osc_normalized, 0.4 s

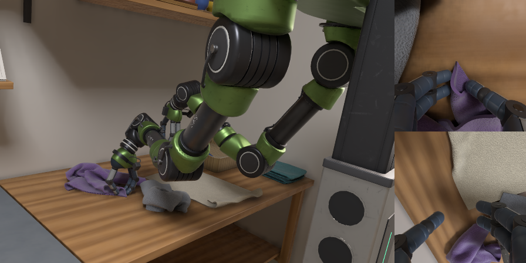R 673 -191 161, 17 0 -99, -95 26 -16, 43, tips 0 -30 145, 12 29 146, -12 29 146. L 624 49 16, 0 0 -100, 14 99 0, 19, tips 0 16 143, 12 -20 146, -12 -20 146. Base. Camera -288 762 533, 63 -74 -23, -73 -67 13

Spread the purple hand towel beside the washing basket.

[0.000, 0.000, 0.000, 0.000, 0.000, 0.000, 0.32, 0.000, 0.000, 0.000, 0.000, 0.000, 0.000, 0.000, 0.000, 0.000, -0.003, 0.005, 0.003, 0.000, 0.000, 0.000, 0.90, 0.000, -0.101, -0.029, 0.000, 0.055, -0.015, 0.000, 0.062, -0.017, 0.000, 0.000, 0.000]
